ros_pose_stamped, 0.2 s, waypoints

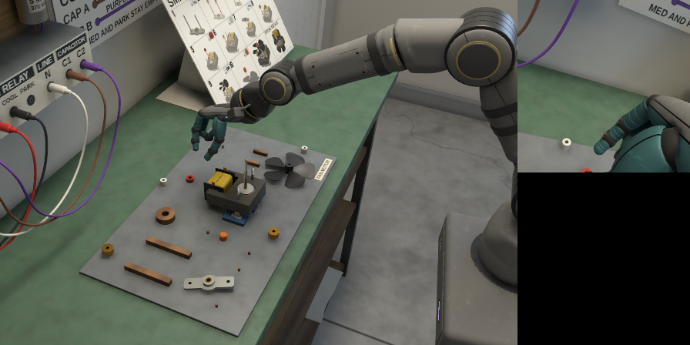R 641 -39 971, 24 32 -91, 85 -53 4, 12, tips 13 22 105, 13 57 106, 5 36 62. Base. Camera 339 749 1608, 18 -75 -63, -96 -26 3
pose: {position: {x: 0.6414, y: -0.0393, z: 0.9712}, orientation: {x: -0.853, y: -0.479, z: -0.190, w: 0.082}}
gripper: {position: 0.0118}
thumb: {thumb_x: 0.0125, thumb_y: 0.0220, thumb_z: 0.1047}
index: {index_x: 0.0127, index_y: 0.0565, index_z: 0.1057}
middle: {middle_x: 0.0052, middle_y: 0.0363, middle_z: 0.0623}
base: {forward: 0.0000, left: 0.0000, turn_left: 0.000}

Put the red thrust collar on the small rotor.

pose: {position: {x: 0.6570, y: -0.0705, z: 0.9366}, orientation: {x: -0.846, y: -0.520, z: -0.101, w: 0.056}}
thumb: {thumb_x: 0.0127, thumb_y: 0.0225, thumb_z: 0.1041}
index: {index_x: 0.0126, index_y: 0.0560, index_z: 0.1051}
middle: {middle_x: 0.0052, middle_y: 0.0364, middle_z: 0.0625}
base: {forward: 0.0001, left: 0.0001, turn_left: 0.000}
